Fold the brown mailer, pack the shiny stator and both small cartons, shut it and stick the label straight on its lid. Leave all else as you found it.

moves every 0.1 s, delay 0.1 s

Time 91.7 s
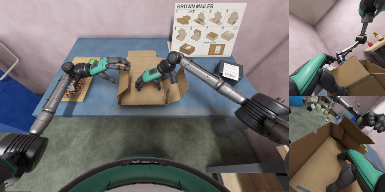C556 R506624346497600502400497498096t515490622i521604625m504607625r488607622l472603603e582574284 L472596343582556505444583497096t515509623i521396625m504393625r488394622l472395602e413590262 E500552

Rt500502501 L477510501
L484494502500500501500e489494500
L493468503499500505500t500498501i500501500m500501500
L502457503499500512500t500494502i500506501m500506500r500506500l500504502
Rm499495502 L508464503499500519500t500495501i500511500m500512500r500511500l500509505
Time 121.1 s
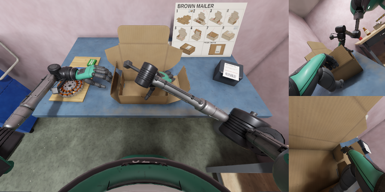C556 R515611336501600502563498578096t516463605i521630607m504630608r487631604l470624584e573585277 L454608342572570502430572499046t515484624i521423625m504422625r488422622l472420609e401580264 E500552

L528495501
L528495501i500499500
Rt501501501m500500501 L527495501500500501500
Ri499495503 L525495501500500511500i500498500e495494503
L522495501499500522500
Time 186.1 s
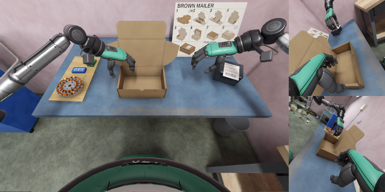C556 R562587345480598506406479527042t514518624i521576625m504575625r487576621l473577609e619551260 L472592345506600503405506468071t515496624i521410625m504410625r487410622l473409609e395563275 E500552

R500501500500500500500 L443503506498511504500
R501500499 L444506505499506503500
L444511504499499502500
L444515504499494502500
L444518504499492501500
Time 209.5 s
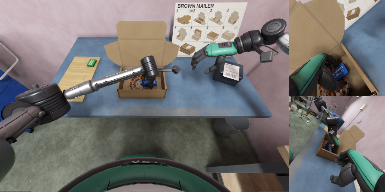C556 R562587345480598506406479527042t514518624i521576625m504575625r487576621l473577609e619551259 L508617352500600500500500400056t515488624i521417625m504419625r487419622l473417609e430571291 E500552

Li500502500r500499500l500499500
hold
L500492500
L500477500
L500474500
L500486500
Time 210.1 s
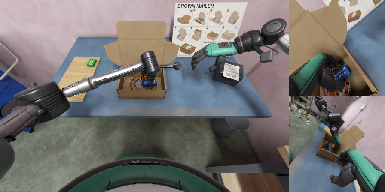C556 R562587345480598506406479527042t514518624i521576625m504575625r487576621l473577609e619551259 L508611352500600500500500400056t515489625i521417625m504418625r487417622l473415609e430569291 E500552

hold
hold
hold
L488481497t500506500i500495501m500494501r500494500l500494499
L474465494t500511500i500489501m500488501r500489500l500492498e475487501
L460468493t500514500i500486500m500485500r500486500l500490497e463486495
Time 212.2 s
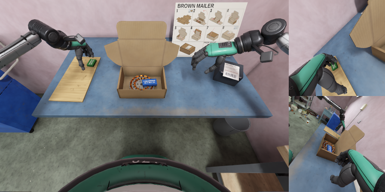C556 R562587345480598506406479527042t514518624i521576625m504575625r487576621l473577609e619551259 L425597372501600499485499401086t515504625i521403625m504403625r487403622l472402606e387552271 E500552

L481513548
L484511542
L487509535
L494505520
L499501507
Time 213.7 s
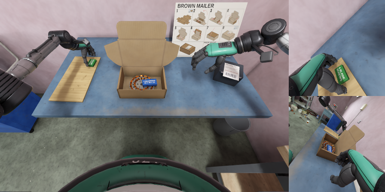C556 R562587345480598506406479527042t514518624i521576625m504575625r487576621l473577609e619551259 L415617398500600500486500401086t515504625i521403625m504403625r487403622l472402606e411557291 E500552

L500511500
L500504500
hold
hold
Lt500496500i500505500m500505500r500504500l500504502
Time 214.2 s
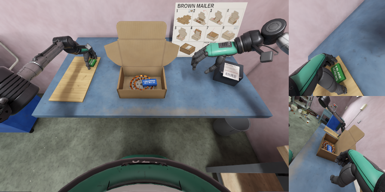C556 R562587345480598506406479527042t514518624i521576625m504575625r487576621l473577609e619551259 L416622398500600500486500401086t515504625i521403625m504403625r487403622l472402606e414558292 E500552

hold
Lt500496500i500505500r500505500l500504502
Lt499496500i500505500m500505500r500505500l500504502
Lt499496500i500505500m500505500r500505500l500504502
Lt500496500i500505500m500505500r500505500l500505501
Lt500496500i500505500m500505500r500505500l500505500
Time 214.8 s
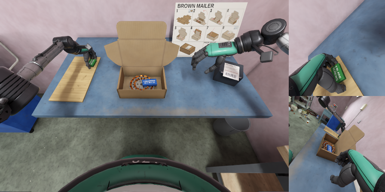C556 R562587345480598506406479527042t514518624i521576625m504575625r487576621l473577609e619551259 L415622398500600500486500401072t515497625i521411625m504410625r487410622l473409609e414558292 E500552

Lt500496500i500505500m500505500r500505500l500505500
Lt500496500i500505500m500505500r500505500l500505500
Lt500496500i500505500m500505500r500505500l500506500
Lt500496500i500505500m500505500r500505500l500505500
Lt500496500i500501500m500505500r500505500l500505500
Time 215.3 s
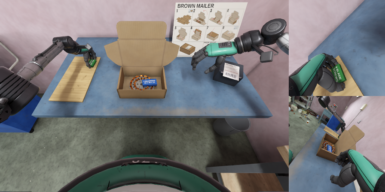C556 R562587345480598506406479527042t514518624i521576625m504575625r487576621l473577609e619551259 L415622398500600500486500401060t515492625i521417625m504416625r487417622l473417609e414558292 E500552

Lt500501500i500499500m500505500r500505500l500505500
Lt500497500i500502500m500501500r500501500l500501500
Lt500490500i500505500r500501500
Lt500483499i500508499m500501499r500501500
L500496500m500502499
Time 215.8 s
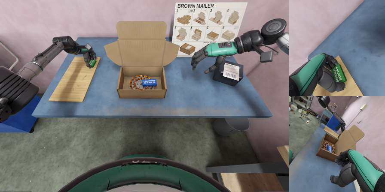C556 R562587345480598506406479527042t514518624i521576625m504575625r487576621l473577609e619551259 L415622398500600500486500401057t516491625i521420626m504419626r487420622l473422609e414558292 E500552

L499490500t500484498i500508499m500505499l500501500
L499479500i499509499l500502500
L500467500
L501469500r501503499
L500484499
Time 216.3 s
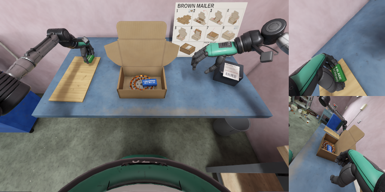C556 R562587345480598506406479527042t514518624i521576625m504575625r487576621l473577609e619551259 L415611398500600501486501401055t516490624i521420625m504420625r487420622l473424609e410556291 E500552

hold
L500500500
hold
L505491494
L514475483e475495485
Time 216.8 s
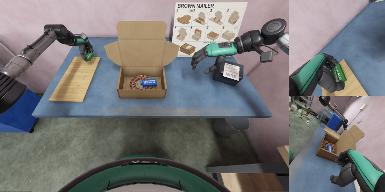C556 R562587345480598506406479527042t514518624i521576625m504575625r487576621l473577609e619551259 L416609397500600500486500401055t516490624i521420625m504420625r488420621l473424609e409555290 E500552

L519468471t499485498i500509499r500502500
L519473462
L519483457
L518491453499500499500
L518496451
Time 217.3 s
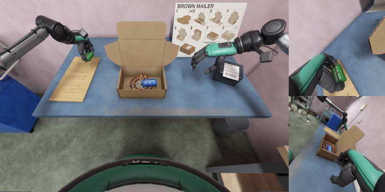C556 R562587345480598506406479527042t514518624i521576625m504575625r487576621l473577609e619551259 L425596379499600501486501401055t515490624i521420625m504420625r487420622l473424609e393553278 E500552

L520496452
L526496458
L535497467
L543498478e504502506
L550498486
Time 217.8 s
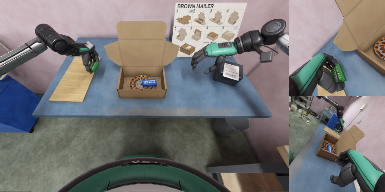C556 R562587345480598506406479527042t514518624i521576625m504575625r487576621l473577609e619551259 L438595359500600501486501401055t515490624i521420625m504420625r487420622l473424609e384552266 E500552

L553499491
L554501493
L554502493
L554502493
L550507494e530510523
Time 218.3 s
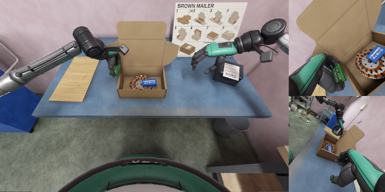C556 R562587345480598506406479527042t514518624i521576625m504575625r487576621l473577609e619551259 L469595353500600500486500401055t515490624i521420625m504420625r487420622l473424609e395558277 E500552

L544515496
L533526499
L521538500
L511538500
L504526500
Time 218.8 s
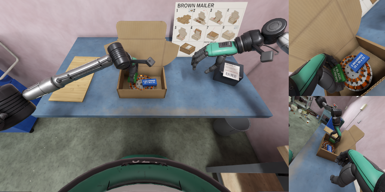C556 R562587345480598506406479527042t514518624i521576625m504575625r487576621l473577609e619551259 L487608351500600499486499401055t515490624i521420625m504420625r487420622l473424609e409565285 E500552

L500516500
L499513500
L499510499
L499504499501500500500
hold
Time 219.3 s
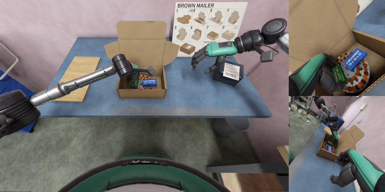C556 R562587345480598506406479527042t514518624i521576625m504575625r487576621l473577609e619551259 L487616352500600500486500401055t515490624i521420625m504420625r487420622l473424609e410569283 E500552

L500500500
hold
Lt499492500i500504500m500502500r500501500
Lt500499500i500500501m500500501r500500501
Lt500501500i500499500m500499500r500499500l500499500
Lt500501500i500498500m500498500r500498500l500498500
Lt500502500i500498500m500497500r500497499l500497500
Lt500502500i500497500m500497500r500497500l500496500
Lt500507500i500490500m500490500r500491500l500488500
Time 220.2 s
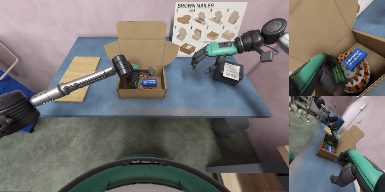C556 R562587345480598506406479527042t514518624i521576625m504575625r487576621l473577609e619551259 L487616352500600500486500401060t515493624i521418625m504418625r487418622l472422609e410569283 E500552

Li500487499m500487499r500490500l500487499
Li500492499m500487499l501491499
Lt500501500i500498500l500495498
Lm501500500
Lm500504501
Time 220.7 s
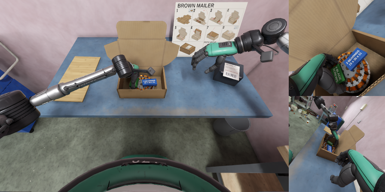C556 R562587345480598506406479527042t514518624i521576625m504575625r487576621l473577609e619551259 L487616352500600500486500401079t515499624i521407625m504403624r487407622l473408608e410569283 E500552

L500491500
L500477500e498490506
L500474500m500501500
L500486500
hold
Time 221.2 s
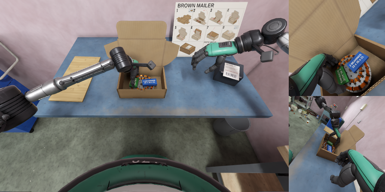C556 R562587345480598506406479527042t514518624i521576625m504575625r487576621l473577609e619551259 L487609352500600500486500401077t515499624i521408625m504407625r487407622l472406607e409566285 E500552

hold
L496480495499499497500t500496500i500502500m500503500r500503500l500508502
L491463488499499492500t500490500i500508500m500508500r500508500l500514502
L490468479499497484500t500487500i500511500m500512500r500512500l500517501
L491482472498495477500t500487500i500511500m500512500r500512500l500512500
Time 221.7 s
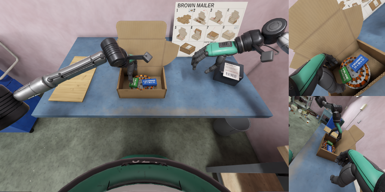C556 R562587344480598506406479527042t514518624i521576625m504575625r487576621l473577609e619551259 L485599348509600500487501401066t515493624i521412626m504412625r487412622l472416609e405564283 E500552

L492490468498495473500t500489500i500512500m500512500r500512500l500505500
L492493468498495471500t500498500i500502500m500501500r500505500l500498500e462495455
L492494468497494470500t501486498i500508499m500504499r500505500l501500500
L493495469497495472500t500499500i500504500m500504500r500503500l500501500
L496497480498497483500i500502500m500502500l500502500
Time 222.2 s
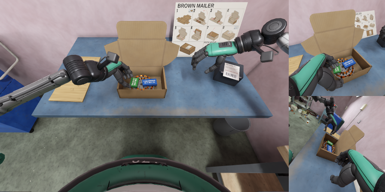C556 R562587345480598506406479527042t514518624i521576625m504575625r487576621l473577609e619551259 L483593332556583500498501400038t515478624i521425625m504423625r487425622l473423609e386563262 E500552

L499499493499499494500t501489498i500507499m500504499
Lt500500501i500501500m500501500
Lt501492499i500505499m500503500
Lt499507501i500497501m500500501
L500499499
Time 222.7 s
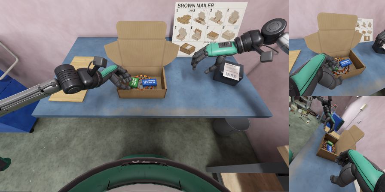C556 R562587345480598506406479527042t514518624i521576625m504575625r487576621l473577609e619551259 L483593328564577500500500400029t516473624i521430625m504428625r487427622l472425609e382560254 E500552

B503501500
Li500499500 B510503500
B518506499
B523507499
B521507500
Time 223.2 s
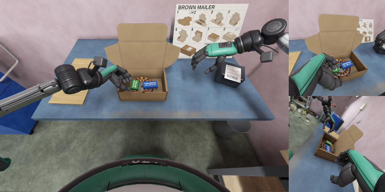C556 R562586345480598506406479527042t514518624i521576625m504575625r487576621l473577609e619551260 L483592328564577500500501400036t515479624i521428626m504428625r487427622l472425609e381561256 E500552

B512504500
hold
hold
hold
hold
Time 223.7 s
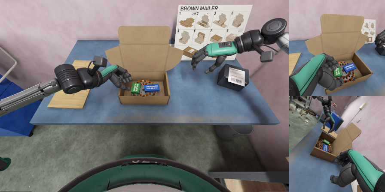C556 R562587345480598506406479527042t514518624i521576625m504575625r487576621l473577609e619551260 L483592328564577500500500400036t515479624i521428626m504428625r487427622l472425609e382560255 E500552

hold
hold
hold
hold
hold
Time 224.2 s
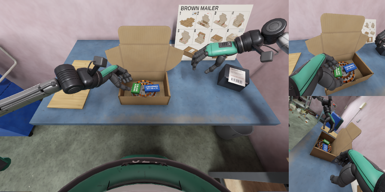C556 R562587344480598506406479527042t514518624i521576625m504575625r487576621l473577609e620551259 L483592328564577500500500400036t515479624i521428626m504428625r487427622l472425609e382560254 E500552

R500500501499501501500 L502502499
R499502506493508507500 L511510494499501500500
R498503511486515513500 L521518488
R499504513483519516500 L525522485499501501500
R499504513483519516500 L524522486
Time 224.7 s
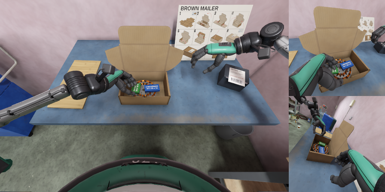C556 R561587347467594496415472544042t514518624i521576625m504575625r487576621l473577609e618553260 L489598325564577498499499400036t515479624i521428626m504428625r487427622l472425609e384565255 E500552

R498504512484519516500 L517520491
R498504512484519516500 L510518496
R498504512484519516500 L506517499
R498504512484519516500 L505516500
R498505511483519516500 L503509499
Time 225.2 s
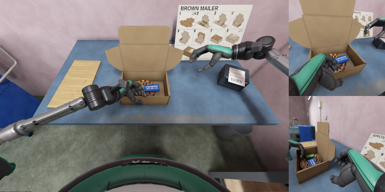C556 R559589353440578486442469576042t514518624i521576625m504575625r487576621l473577609e616558261 L496607322564577498498499400036t515479624i521428626m504428625r487427622l472425609e390574255 E500552

R498506511483519516500 L501503500
R498505510484519516500e502502494
R497505511484519515500
R496505514485518514500
R493505518486516513500
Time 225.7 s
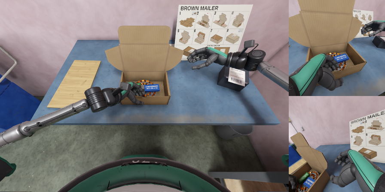C556 R557590360413549493485488598042t514518624i521576625m504575625r487576621l473577609e616560258 L497610322564577498498499400036t515479624i521428626m504428625r487427622l472425609e391575255 E500552

R486505525490511509500
R477505529495507505500
R463506524498503502500
R455506515
R468503506
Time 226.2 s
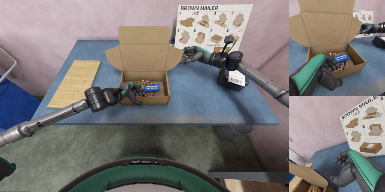C556 R544593373407537500500500600042t514518624i521576625m504575625r487576621l473577609e609565266 L496610322564577498499499400036t515479624i521428626m504428625r487427622l472425609e391575255 E500552

hold
hold
R501500500
hold
Lt500497500i500503500m500503500r500503500l500503500
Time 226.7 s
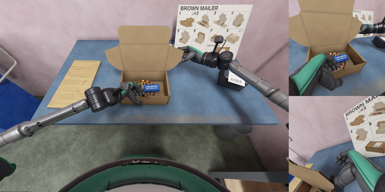C556 R539594374407537500500500600042t514518624i521576625m504575625r487576621l473577609e606566269 L496610322564577498498499400036t515479624i521428626m504428625r487427622l472425609e391575255 E500552

Lt500495500i500505500m500505500r500505500l500505500
Li500505500m500505500r500505500l500505500
Lt500496500i500506500m500505500r500505500l500505500
Lt500496500i500506500m500505500r500505500l500505500
Li500506500m500505500r500505500l500505500
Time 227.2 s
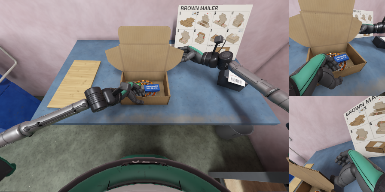C556 R539594374407538500500500600042t514518624i521576625m504575625r487576621l473577609e606566269 L496610322564577498498499400025t515474624i521434626m504434625r487433622l472431609e391575255 E500552

Lt500496500i500506500m500505500r500505500l500505500
Lt500496500i500506500m500505500r500505500l500505500
Lt500496500i500506500m500505500r500505500l500505500
Lt500496500i500506500m500506500r500505500l500505500
Lt500496500i500506500m500506500r500505500l501505500
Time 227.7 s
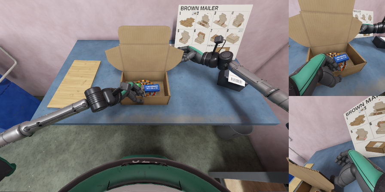C556 R539594374407538500500500600042t514518624i521576625m504575625r487576621l473577609e606566269 L497610322564577498498499400011t515468624i521443626m504442626r487441622l472439609e391575255 E500552

Lt500496500i500502499m500506499r500505500l501505500
Lt500496500i500501499m500501499r500506500l500505500
Lt500496500l500505500
Lt500496500r500500499l500503500
Lt500495500
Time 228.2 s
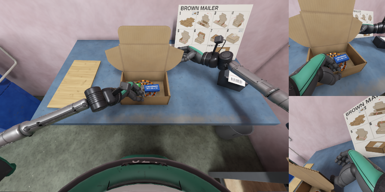C556 R539594374407538500500500600042t514518624i521576625m504575625r487576621l473577609e606566269 L496610322564577498498499400002t515462624i521445625m504445625r487446623l472446609e391575255 E500552

Lt500497500
Lt501489496i499507498m500503499r501503499
Lt503477489i499514494m501507497r501504499l501502499
R500499497 Lt504468482i499519491m501510495r501505498l501503499
R500500485 Lt504469483r501506498
R500501472e517494480 Li500518492
R498502470t501500500e517493479 Li503518492r501505498
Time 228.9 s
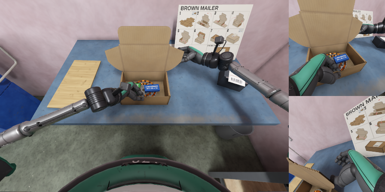C556 R539594373407538500500500600042t514518624i521576625m504575625r487576621l473577609e608566267 L497610322564577498498499400000t515459624i518447625m504446625r487446622l472447609e391575255 E500552

R495502475e512496483
R492503479e508498488
R489503483t501496500
R486502486t500494501
R484500490t500492501
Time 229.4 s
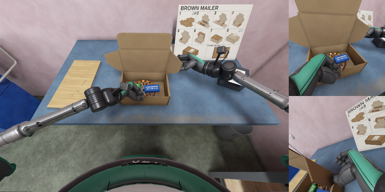C556 R536596359407538500500500600037t515524623i521576625m504575625r487576621l473577609e614563259 L496610321563577498498499400000t516459624i520447625m504446624r488446622l472447609e391575255 E500552

R483497494t500491501
R482494497t500496501i500498500m500498500r500498500l500498500
R483495499t501502500m500500501r500497500
R484495500t502513498i499495499m500498500r500495500l500496500
R485495501t503524494i499489498m500495499
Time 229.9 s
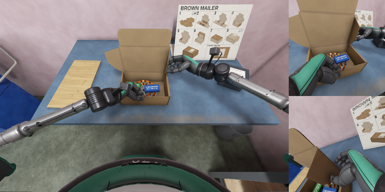C556 R528594357407538500500500600040t514520624i521574625m504574625r487575621l473576609e614562260 L496610322563577498498499400000t516459624i520447625m504446624r488446622l472447609e391575255 E500552

R485495503t503526492i499487497m500493498r500496500l500496500
R486495505t504527491i500485497m500492498
R487495506t503520492i500484495m500494498
R488495506i500484495m500494498 Lt503469484r500503499l500502499
R490495506t502514495i500481494m501490498r500498500l500498500
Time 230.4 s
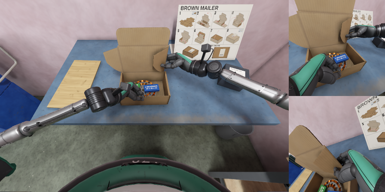C556 R520592358407538500500500600005t515546618i520564624m504567623r487569621l473571609e612561265 L496610321564577498498499400000t516459624i520447625m504446624r488447621l473448609e391575255 E500552

R493495505i500482494r500493500l500493500
R496496502t503514494
Rt504518491i499482493m500492497r500493500l500493500
R499497498t503514493i499486495m500494498r500494499l500497500
R502497497t501505498i499496498m500498499r500499499l500501500
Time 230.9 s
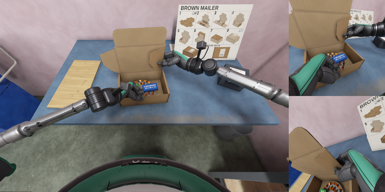C556 R517592361407538500500500600000t514546619i522560623m505563623r487565622l473564609e610560268 L496610322564577498499499400000t516458624i520446625m504447624r488448621l473449608e391575255 E500552

R505498495t500501500i500501500m500501500r500501499l500504500
R511499494t501500500i500501500r500502499l500505500
R517500493t501501500i500499500m500499500r501500500l500502500
R520501495t501501499i500498499m500499499r501500500l500501500
R520501498t501499499i500501499m500502499r500502500l500504500e505500490
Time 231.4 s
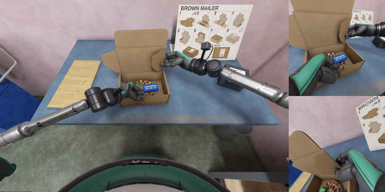C556 R521591359407538500500500600006t513543621i521563624m504565624r487567622l473567609e613561265 L497610321564577498499499400000t516458624i520446625m504447624r488447621l473449608e392575255 E500552

R519501499t501484502i500510500m500509499r500509500l500510500e505500491
R520500499t501479504i500515501m500511501e505500491
R520501499t501480503i500513501m500507501e504501491
R518499501t500488502i500504501m500502501e503500493
R511500501t500494501i500498500e502500495
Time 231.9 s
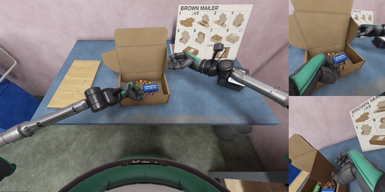C556 R532592358407538500500500600035t515525623i521577625m504575624r488575622l473577609e615561260 L496610322564577498498499400000t516459624i520446625m504447624r488447621l473449608e391575255 E500552

Rt500497501e500501499
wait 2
Rt500499500 Lt501476489i500515494m500506498r500501500
Lt500492497i500505498m500502499
Lt500501500i500499500m500499500r500499500l500499500
Lt500501500i499499500l500498500
Lt500501500i499498500m500498500r500498500l500497500
